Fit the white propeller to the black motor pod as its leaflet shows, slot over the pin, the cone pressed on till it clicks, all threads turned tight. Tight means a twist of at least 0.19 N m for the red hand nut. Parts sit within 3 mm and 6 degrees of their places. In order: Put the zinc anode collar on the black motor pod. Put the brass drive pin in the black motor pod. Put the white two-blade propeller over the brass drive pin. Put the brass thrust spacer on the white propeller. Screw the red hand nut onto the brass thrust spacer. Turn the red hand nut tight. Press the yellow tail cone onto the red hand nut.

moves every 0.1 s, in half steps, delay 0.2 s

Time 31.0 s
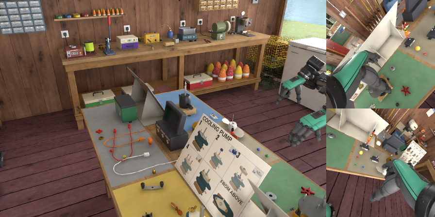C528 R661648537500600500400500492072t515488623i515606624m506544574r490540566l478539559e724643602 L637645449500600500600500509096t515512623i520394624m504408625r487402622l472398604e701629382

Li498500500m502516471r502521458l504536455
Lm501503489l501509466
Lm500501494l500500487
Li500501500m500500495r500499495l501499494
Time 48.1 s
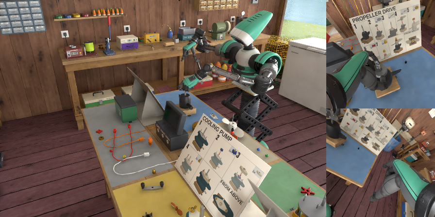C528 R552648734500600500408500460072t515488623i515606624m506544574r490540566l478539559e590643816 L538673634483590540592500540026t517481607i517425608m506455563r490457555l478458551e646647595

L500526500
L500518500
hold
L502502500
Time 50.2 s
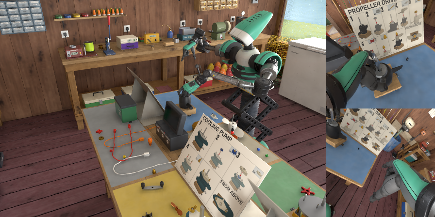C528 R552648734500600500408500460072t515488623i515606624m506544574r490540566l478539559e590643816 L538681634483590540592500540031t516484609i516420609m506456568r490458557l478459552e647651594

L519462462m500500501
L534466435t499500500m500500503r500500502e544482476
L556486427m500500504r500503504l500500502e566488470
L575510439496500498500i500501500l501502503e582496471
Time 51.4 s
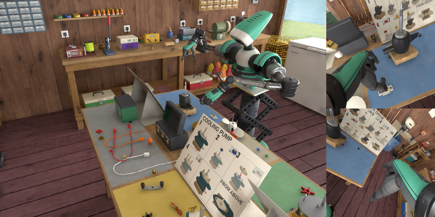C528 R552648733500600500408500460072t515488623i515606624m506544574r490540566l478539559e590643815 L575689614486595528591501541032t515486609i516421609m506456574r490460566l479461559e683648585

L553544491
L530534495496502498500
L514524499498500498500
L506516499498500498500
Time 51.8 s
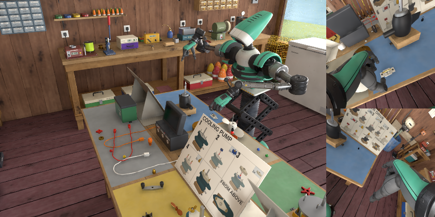C528 R552648734500600500408500460072t515488623i515606624m506544574r490540566l478539559e590643815 L589699612489597523591500541032t515486609i516421609m506456574r490460566l479461559e697645587

L504510500
hold
hold
L500498500
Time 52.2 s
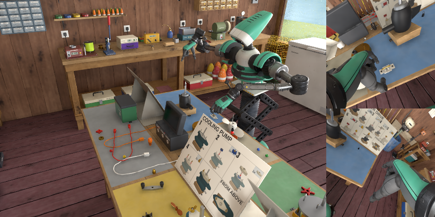C528 R552648734500600500408500460072t515488623i515606624m506544574r490540566l478539559e590643815 L590702612490597522591500541032t515486609i516421609m506456574r490460566l479461559e699645587

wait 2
L490514495498500500500t501495498i501505499
L481528492t502489498i501511499
L483532493t502489498i501510499
L492524495t501490499
L498516498t500495500i500503500
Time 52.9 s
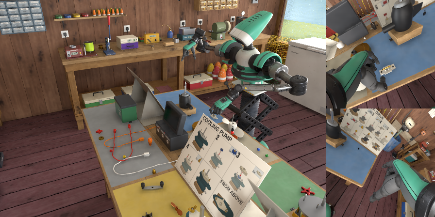C528 R552648734500600500408500460072t515488623i515606624m506544574r490540566l478539559e590643815 L588705611490597522591500541025t516481607i517426608m506456574r490460566l479461559e697647587

L500508500t499504500i500503499
L500504500t500505500i500502500
Lt500499500i500502500
hold
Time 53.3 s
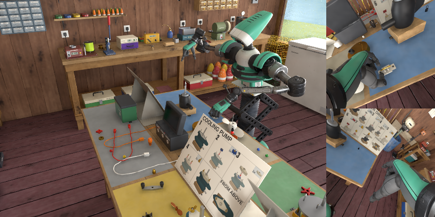C528 R552648734500600500408500460072t515488623i515606624m506544574r490540566l478539559e590643815 L587709610490597521591500541013t517473607i517433608m506456574r490460566l479461559e695648587

Lt501496500
Lt501497498i501505498l500500499
Lt500499500i500501500l501500500
Lt500498499i500503499
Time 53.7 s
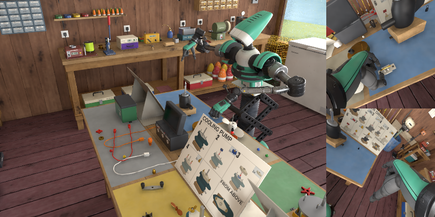C528 R552648733500600500408500460072t515488623i515606624m506544574r490540566l478539559e590643815 L587709610490597521591500541012t517473607i517435608m506456574r490460566l479461559e695648587

Lt500500501i500498501l500500501
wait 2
L500500500t500495500i500505500
L500502500
Li500505500
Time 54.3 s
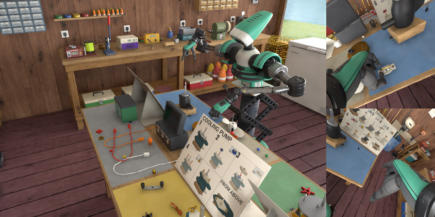C528 R552648734500600500408500460072t515488623i515606624m506544574r490540566l478539559e590643815 L587709610490597521591500541010t517470607i518436608m506456574r490460566l478461560e695648587

Li501505500
Lt500499500i501505500
Lt500498500i501505500
Lt500497500i500505500
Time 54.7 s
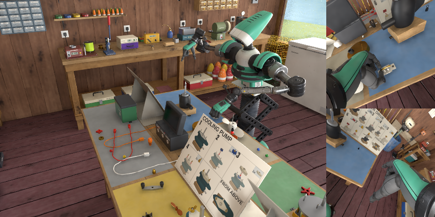C528 R552648734500600500408500460072t515488623i515606624m506544574r490540566l478539559e590643815 L587710610490597521591500541001t517465607i519443608m506456574r490460566l478461560e695648587

Lt500497500
Lt500497500
Lt500496500i500501500
Lt500495499i500500499
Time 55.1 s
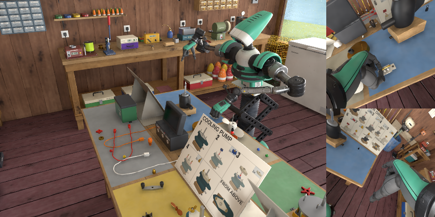C528 R552648734500600500408500460072t515488623i515606624m506544574r490540566l478539559e590643815 L587710610490597521591500541000t517462607i519447609m506457574r490460566l478461560e695648587

Lt501499498i501503498l501500499
Lt501497497i502506496m500500498r500499498l501499498
Lt501495496i502508495m500500497r500500497l501500497
Li501507496m500500497r500500497l501500497
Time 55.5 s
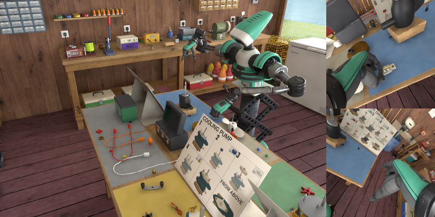C528 R552648734500600500408500460072t515488623i515606624m506544574r490540566l478539559e590643815 L587710610490597521591500541000t518461607i519447608m506456574r490460566l479461559e695648587

Lm500500497r500500497
Lm500500497r500500497l500500498
Lm500500497r500500497l500500498
hold
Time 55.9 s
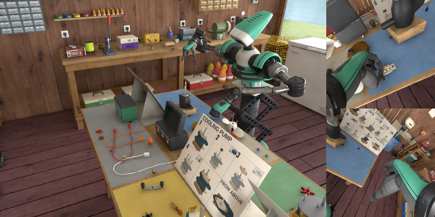C528 R552648734500600500408500460072t515488623i515606624m506544574r490540566l478539559e590643815 L587709610490597521591500541000t518461606i521448608m506456570r490460562l479461556e695648587

L496490502m500500497r500499497l500499498
L490470503
L472446506m500500497l500499498
L451432510
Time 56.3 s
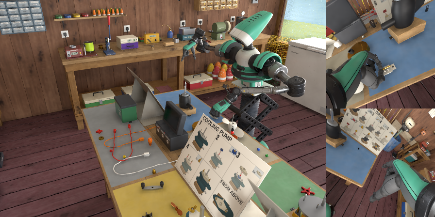C528 R552648733500600500408500460072t515488623i515606624m506544574r490540566l478539559e590643815 L586708610490597522591500541000t518461606i521448608m506456566r490460558l479460553e695648587

L431426516m500499498r500499499l500499498e427504494
L421426519e417498495
L419426519e410498502
L419430519r499499499l500499500
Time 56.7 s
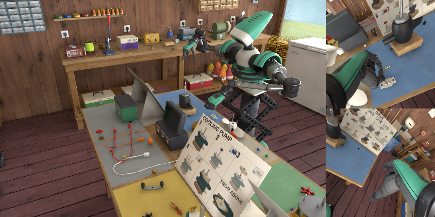C528 R552648734500600500408500460072t515488623i515606624m506544574r490540566l478539559e590643815 L578697612490597522591500541000t518461606i521448608m506456564r490459557l478459552e687649586

L417430519
L415436519
L415442519498500500500
L421454519
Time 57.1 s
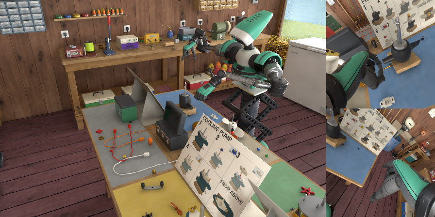C528 R552648733500600500408500460072t515488623i515606624m506544574r490540566l478539559e590643816 L559681617491597522591500541000t518461606i521448608m506455563r490458556l478458551e668648587

L441474515
L467496509
L488512501
L496514500500500502500
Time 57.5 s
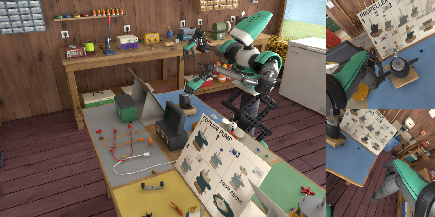C528 R552648734500600500408500460072t515488623i515606624m506544574r490540566l478539559e590643816 L545673620491597522591499541000t518461606i521448608m506455563r490458556l478458551e651646592

L498510500
L498504500
hold
hold
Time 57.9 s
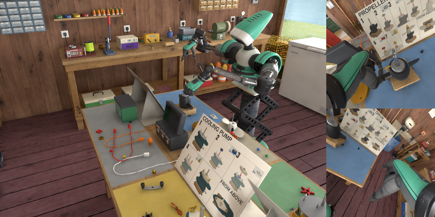C528 R552648733500600500408500460072t515488623i515606624m506544574r490540566l478539559e590643816 L544675620491597522591500541000t518461606i521448608m506455563r490458556l478458551e650647593

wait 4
L500500502498500498500t502494496r500499500
L496502504494498499500
L495502508492496497500
L495502510490496497500
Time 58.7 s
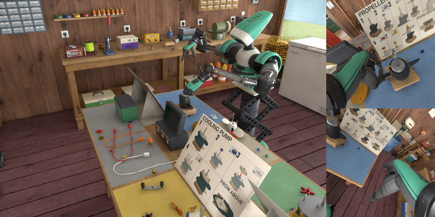C528 R552648734500600500408500460072t515488623i515606624m506544574r490540566l478539559e590643816 L544675620490597522591500541000t518461606i521448608m506455563r490458556l478458551e650647593

L497500510490496495500e483486508
L497500508490496495500
L497498508492496497500
L497498508
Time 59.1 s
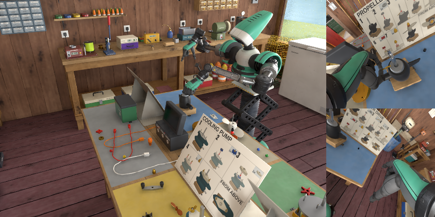C528 R552648734500600500408500460072t515488623i515606624m506544574r490540566l478539559e590643816 L543676622493599515590500543000t518462606i521448608m506455563r490457556l478458551e647646594

L499498508
L499498506
L499500506
L497500506
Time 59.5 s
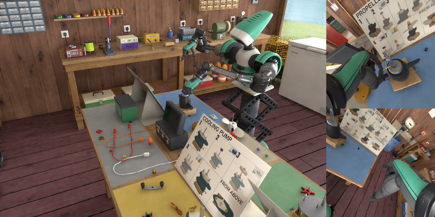C528 R552648734500600500408500460072t515488623i515606624m506544574r490540566l478539559e590643815 L542676623494599511589500545000t518462606i521448608m506455563r490457556l478458551e644645595

L497500506
L497500508
L497498508
L497498510
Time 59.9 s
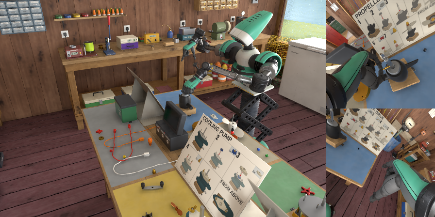C528 R552648733500600500408500460072t515488623i515606624m506544574r490540566l478539559e590643815 L542676624494599511589500545000t518462606i521448608m506455563r490457556l478458551e643645596

L497498510
L497500510
L495500510
L495500510
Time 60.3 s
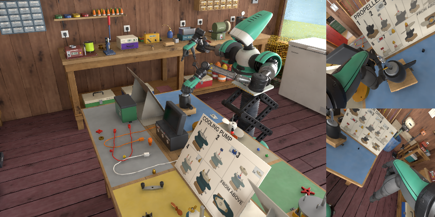C528 R552648734500600500408500460072t515488623i515606624m506544574r490540566l478539559e590643815 L541676626494599511589500545000t518462606i521448608m506455563r490457556l478458551e642645597

L497498510
L497498510
L497498508
L498500504
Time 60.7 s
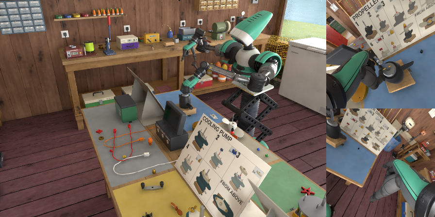C528 R552648734500600500408500460072t515488623i515606624m506544574r490540566l478539559e590643815 L540676628494599511589500545000t518462606i521448608m506455563r490457556l478458551e641645598

hold
hold
hold
hold
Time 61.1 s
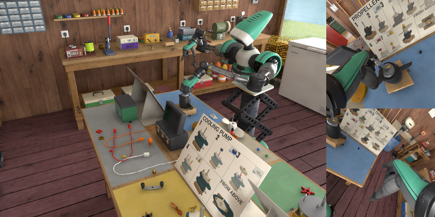C528 R552648734500600500408500460072t515488623i515606624m506544574r490540566l478539559e590643815 L539676629494599511589500545000t518462606i521448608m506455563r490457556l478458551e640645598

Lt501497498i499503498
Lt500499500i500501500
Lt500501500i500499500
Lt500502500i500498500
Lt500503500i500497500
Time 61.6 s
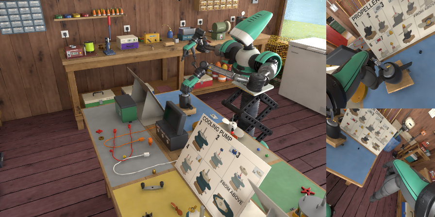C528 R552648734500600500408500460072t515488623i515606624m506544574r490540566l478539559e590643815 L539676629494599511589500545000t518462606i520448608m506455563r490457556l478458551e640645598

Lt500507500i500491500m500501504r500502503l501502502
Lt500509501i499489500m500501507r500502504l500501503
Lt500505501i498492500m500501507r500502507l501502505
Lt499502500m500500506l500501504
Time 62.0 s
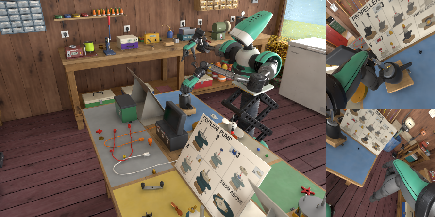C528 R552648734500600500408500460072t515488623i515606624m506544574r490540566l478539559e590643815 L539676629494599511589500545000t518464606i520445608m506455563r490457556l478458551e640645598

Lm500500504r500500504
Lr500500502l500500502
Lr500500502
L505496490m500500501l501500502
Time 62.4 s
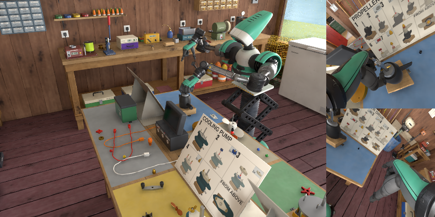C528 R552648734500600500408500460072t515488623i515606624m506544574r490540566l478539559e590643815 L539676629494599511589500545010t517471607i518436608m506457573r490460564l478460557e640645598

L514492473i499500500
L519476464
L515452469l500501501
L511440483
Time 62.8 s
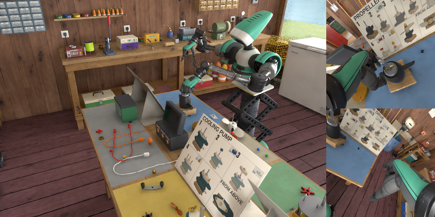C528 R552648734500600500408500460072t515488623i515606624m506544574r490540566l478539559e590643815 L541675626494599511589501545010t517471606i518436608m506457574r490460566l479460559e642645597

L503448492e498474500
L500466498
hold
hold
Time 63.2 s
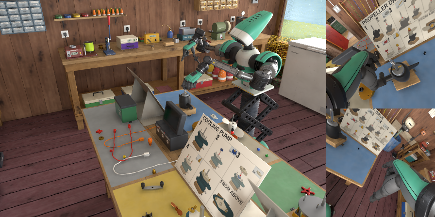C528 R552648734500600500408500460072t515488623i515606624m506544574r490540566l478539559e590643815 L543666623494599511589501545010t517471606i517436608m506457574r490460566l478461560e644641596

hold
hold
Lt501503504i500496505m500500504
Lt501513514i499484515m499495523
Lt502528517i500470516m497472543
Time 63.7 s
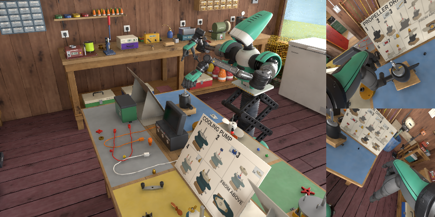C528 R552648734500600500408500460072t515488623i515606624m506544574r490540566l478539559e590643815 L543664623494599511589500545010t517471607i517435608m506457574r490460566l478461560e643640596

Lt499531511i506466508m498448542
Lt499525503i505480502m499450525
Lt497513499i505493499m503465506
Lt498507499i503498499m503484500
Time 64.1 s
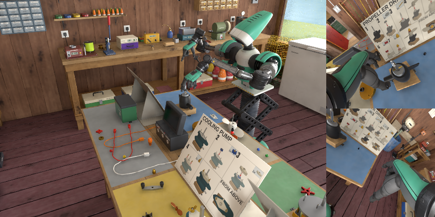C528 R552648733500600500408500460072t515488623i515606624m506544574r490540566l478539559e590643815 L543664623494599511589500545078t518502624i520399625m503418623r490460566l478461560e643640596

Lt498503499i502497499
hold
L502498500t500498501i500499500m500502500
L517504488t500492501i500506500m500508500
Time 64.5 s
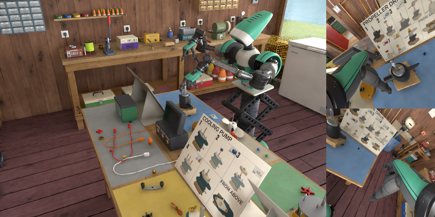C528 R552648734500600500408500460072t515488623i515606624m506544574r490540566l478539559e590643815 L543664623494599511589500545096t515512623i523398625m507394625r490460566l478461560e643640596

L536510475498500498500t500487501i500511500m500512500
L558518457t500487500i500511499m500512500
L573520443496502498500t500497500i500499500m500501500
L585524436496502498500t500492500i500503500m500505500r500500499l501499498
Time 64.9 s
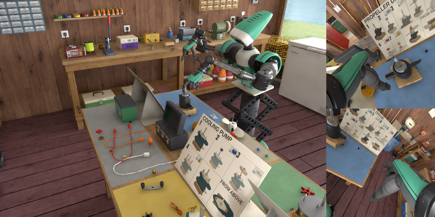C528 R552648734500600500408500460072t515488623i515606624m506544574r490540566l478539559e590643815 L546665620494599510589500545086t515504624i523404626m507402625r490460566l478461560e647641594

L589526434496502496500t500497500i500504500r501500500l501500500
L589528434498502496500t500496500i500501500m500501500r501500500e604500477
L589526434498502496500t500501500i500502500m500502500r500500501l500500501
L589526434496502496500
